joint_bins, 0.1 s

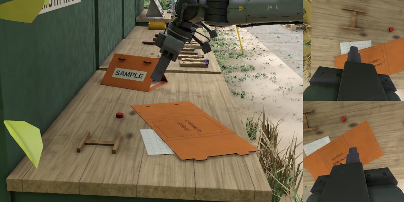R joints 11 2 -7 88 6 -75 5, 582 -226 209, 42 -3 -91, -7 -100 0, 0. L joints 31 -3 -25 62 -9 -67 25, 653 56 209, 42 -6 -91, -16 -99 0, 0. Torso joints 656. Base. Camera 724 1222 489, -5 -96 -29, -100 4 2

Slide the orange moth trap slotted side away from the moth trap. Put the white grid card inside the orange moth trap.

128 128 128 128 127 128 129 0 128 128 128 128 128 128 128 1 121 128 128 128
